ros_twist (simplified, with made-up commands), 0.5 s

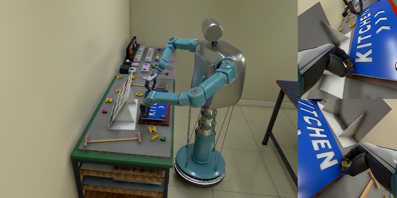R 432 -260 899, 3 1 -100, 97 25 3, 20, tips 15 30 124, 23 65 125, 6 64 125. L 549 114 898, 1 -3 -100, -36 93 -3, 20, tips 17 -30 124, 23 -65 125, 6 -65 125. Base. Camera 811 1461 1820, -18 -85 -50, -98 19 2

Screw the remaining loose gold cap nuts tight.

right_twist: {linear: {x: -0.001, y: 0.000, z: 0.000}, angular: {x: 0.01, y: -0.01, z: -1.79}}
right_gripper: {position: 0.005}
right_thumb: {thumb_x: 0.000, thumb_y: 0.000, thumb_z: 0.000}
right_index: {index_x: 0.000, index_y: 0.000, index_z: 0.000}
right_middle: {middle_x: 0.000, middle_y: 0.000, middle_z: 0.000}
left_twist: {linear: {x: -0.002, y: 0.000, z: -0.001}, angular: {x: -0.01, y: 0.00, z: -1.13}}
left_gripper: {position: 0.005}
left_thumb: {thumb_x: -0.004, thumb_y: -0.001, thumb_z: 0.000}
left_index: {index_x: 0.000, index_y: 0.000, index_z: 0.000}
left_middle: {middle_x: 0.000, middle_y: 0.000, middle_z: 0.000}
cmd_vel: {linear: {x: 0.000, y: 0.000}, angular: {z: 0.000}}
